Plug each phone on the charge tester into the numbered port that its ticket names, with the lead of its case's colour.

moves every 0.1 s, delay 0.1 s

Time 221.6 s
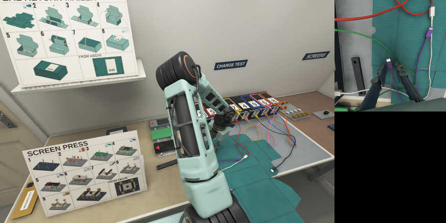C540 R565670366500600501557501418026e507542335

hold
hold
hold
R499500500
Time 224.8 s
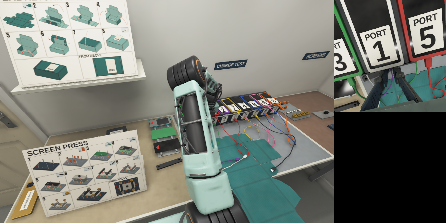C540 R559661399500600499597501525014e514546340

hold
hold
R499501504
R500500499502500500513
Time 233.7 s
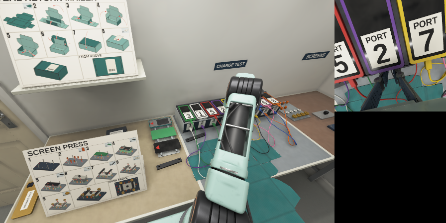C540 R599661411500600498597501525014e560559341

R500499499502500500509
hold
hold
R500499500
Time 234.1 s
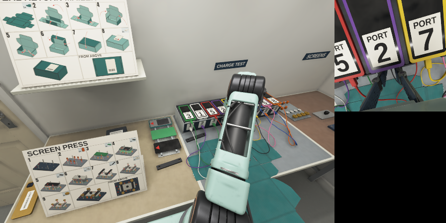C540 R599661410500600500597500525024e560557339

R500492499
R500483497500502500500
R500475488500510500500
R499473477500519500500
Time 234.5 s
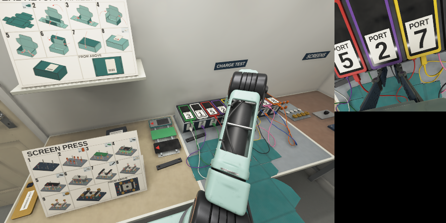C540 R599656409500600501598500522024e559554338

R499480466500528500500
R498491459499535500500
R498498455499538501500
R498500455499539501500
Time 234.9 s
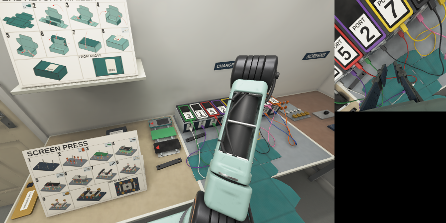C540 R599649394500600501597500477024e554540330

R499500454499539500500
R498500454499539500500
R498500455499538500500
R498501455499538501500
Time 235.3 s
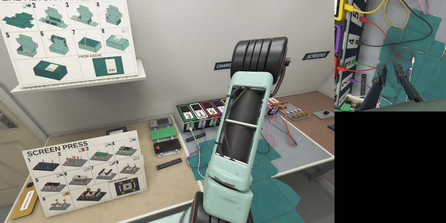C540 R598649374500600501568501427024e548529322

R498502455499538501500
R498503456499537500500
R499508463499531500500
R499513473499523500500
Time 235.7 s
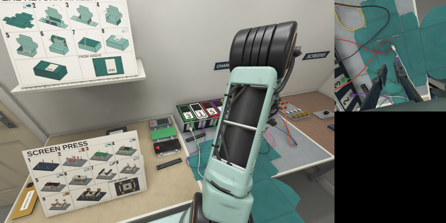C540 R598650355500600501519501402024e544523316

R500517485499513500500
R500517495
R500510500
hold
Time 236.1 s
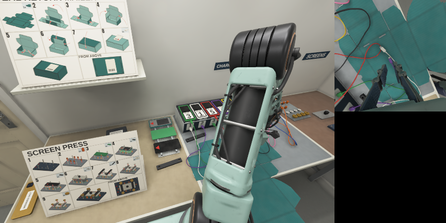C540 R597657349500600500502500400024e545523317

R500500500
hold
R499501500500500500497
R493504500500496500500
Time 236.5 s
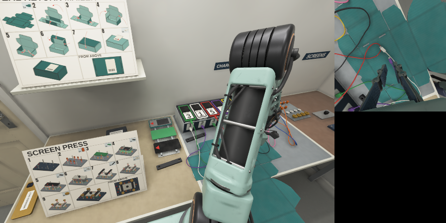C540 R597657349500600500503500400024e545524317

R485509499500492500500
R477517498500488500500
R473522497500486500500
R481523498500490500500
